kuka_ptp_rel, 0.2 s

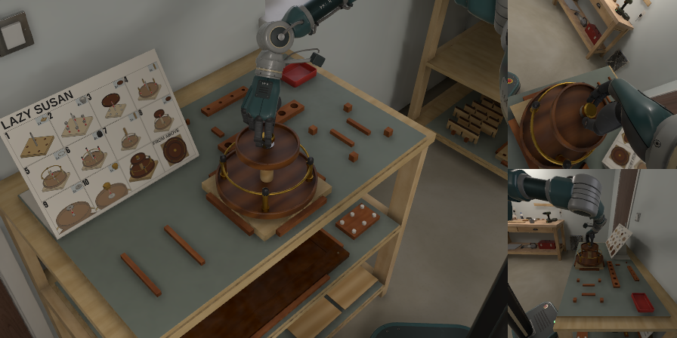R joints 77 59 -99 90 -63 46 118, 523 -200 197, 0 0 -100, 25 97 0, 30, tips 16 24 124, 24 69 126, 6 68 125, -10 43 56, -22 42 51. Torso joints 871. Base. Camera 511 788 1066, 3 -71 -70, -100 -4 0

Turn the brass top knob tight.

GRIP(34.3)
SET_thumb({thumb_x 0.1, thumb_y -4.2, thumb_z 0.1})
SET_index({index_x 0.1, index_y 4.4, index_z 0.1})
SET_middle({middle_x 0.0, middle_y 4.1, middle_z 0.2})
